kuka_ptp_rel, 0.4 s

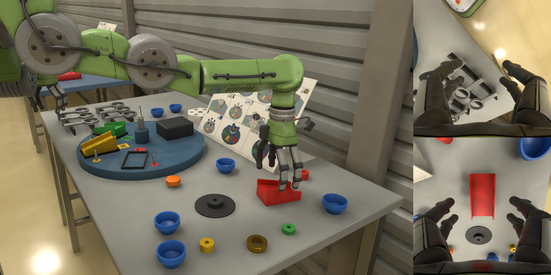R joints 13 21 43 24 146 106 -124, 598 -320 74, 0 0 -100, -23 -97 0, 99, tips 18 -58 146, 18 57 146, -18 58 147, -18 -58 147. L joints 70 -29 47 93 122 145 11, 184 482 103, 0 0 -100, -75 66 0, 72, tips 18 44 146, 18 -44 147, -18 -44 146, -18 44 147. Torso joints 788. Base. Camera 54 -868 489, 48 79 -39, 85 -52 0

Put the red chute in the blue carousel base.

R: PTP_REL {A1 0.10, A2 3.23, A3 -8.05, A4 -0.52, A5 3.30, A6 -7.25, A7 4.19}
R: GRIP(69.2)
R: SET_thumb({thumb_x 0.0, thumb_y 11.7, thumb_z 0.0})
R: SET_index({index_x 0.0, index_y -16.8, index_z 0.0})
R: SET_middle({middle_x 0.0, middle_y -15.4, middle_z 0.0})
R: SET_ring({ring_x 0.0, ring_y 15.5, ring_z 0.0})
L: GRIP(71.9)
